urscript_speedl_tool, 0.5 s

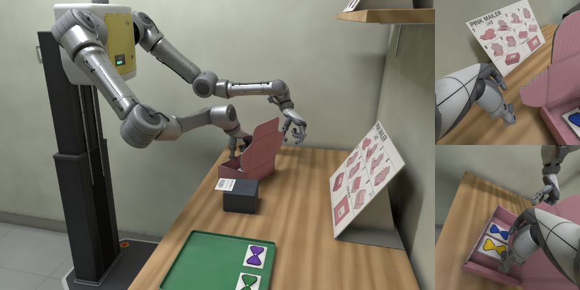R 85 531 1289, 0 100 2, 70 -2 71, 27, tips 15 21 123, 17 80 123, 7 47 79, -11 43 70. L 312 507 1395, -21 95 -24, -77 -1 64, 22, tips 15 -24 122, 17 -78 123, 7 -47 80, -11 -43 71. Base. Camera 1430, 0 35 94, 100 1 0

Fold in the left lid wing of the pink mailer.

speedl(in_tool([-0.004, -0.028, -0.010, -0.07, 0.09, 0.59]), a=5) # right
rq_move(187) # right
set_thumb([0.001, -0.002, -0.002]) # right
set_index([0.000, 0.001, -0.001]) # right
set_middle([0.000, 0.000, 0.004]) # right
set_ring([0.000, 0.000, 0.003]) # right
speedl(in_tool([0.004, -0.075, 0.000, 0.00, 0.00, 0.00]), a=5) # left
rq_move(200) # left
set_thumb([0.000, 0.000, 0.000]) # left
set_index([0.000, 0.000, 0.000]) # left
set_middle([0.000, 0.000, 0.000]) # left
set_ring([0.000, 0.000, 0.000]) # left
set_base([0.000, 0.000, 0.000])
